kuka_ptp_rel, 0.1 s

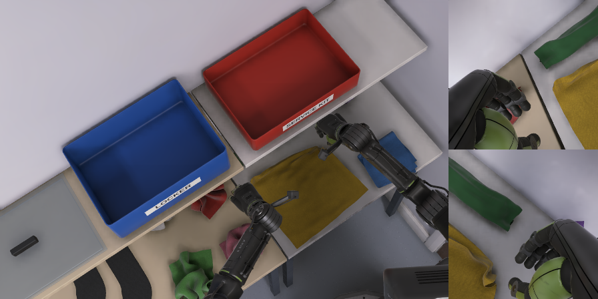R joints 33 16 -18 78 14 -70 16, 613 -222 72, 1 0 -100, 100 -1 1, 20, tips 15 31 124, 21 65 125, 4 66 125, -13 68 122, -28 70 109. L joints 67 29 -89 91 30 -65 75, 573 91 96, 7 0 -100, -100 1 -7, 32, tips 15 -24 125, 21 -70 125, 4 -70 125, -12 -70 121, -28 -73 109. Torso joints 472. Base. Camera 51 321 1932, 36 -13 -92, -55 -83 -10

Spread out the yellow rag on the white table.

R: PTP_REL {A1 0.12, A2 -1.02, A3 -0.54, A4 -1.46, A5 -0.97, A6 1.14, A7 0.55}
R: GRIP(25.9)
